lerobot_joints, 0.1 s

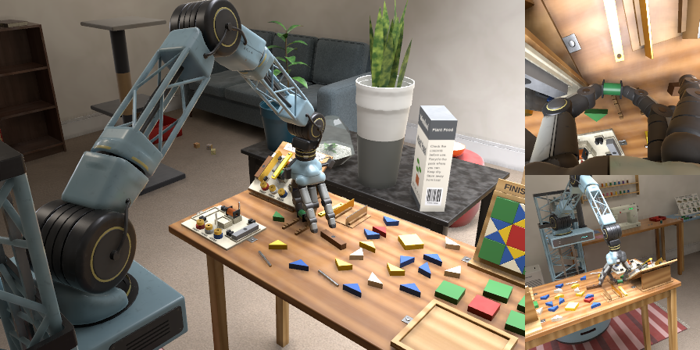R joints -18 49 -11 87 14 44 111, 804 148 32, 1 3 -100, -34 -94 -3, 32, tips 0 -30 176, 30 113 166, 0 26 178, -30 113 166. Torso joints 436. Base. Camera -212 -713 754, 64 65 -41, 71 -71 -2
{"j1.pos": -18.3, "j2.pos": 49.4, "j3.pos": -11.4, "j4.pos": 87.4, "j5.pos": 14.5, "j6.pos": 43.8, "j7.pos": 110.6, "grip.pos": 21, "thumb_x.pos": 0.0, "thumb_y.pos": -29.7, "thumb_z.pos": 175.8, "index_x.pos": 30.3, "index_y.pos": 113.3, "index_z.pos": 166.0, "middle_x.pos": 0.0, "middle_y.pos": 25.6, "middle_z.pos": 178.0, "ring_x.pos": -30.3, "ring_y.pos": 113.5, "ring_z.pos": 165.7, "t1.pos": 435.7, "forward.pos": 0.0, "left.pos": 0.0, "turn_left.pos": 0.0}

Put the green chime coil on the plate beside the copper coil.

{"j1.pos": -18.3, "j2.pos": 49.4, "j3.pos": -11.4, "j4.pos": 87.4, "j5.pos": 14.5, "j6.pos": 43.8, "j7.pos": 110.6, "grip.pos": 12, "thumb_x.pos": 0.0, "thumb_y.pos": -25.0, "thumb_z.pos": 174.9, "index_x.pos": 30.3, "index_y.pos": 106.3, "index_z.pos": 169.9, "middle_x.pos": 0.0, "middle_y.pos": 19.5, "middle_z.pos": 176.0, "ring_x.pos": -30.3, "ring_y.pos": 105.4, "ring_z.pos": 170.7, "t1.pos": 435.7, "forward.pos": 0.0, "left.pos": 0.0, "turn_left.pos": 0.0}
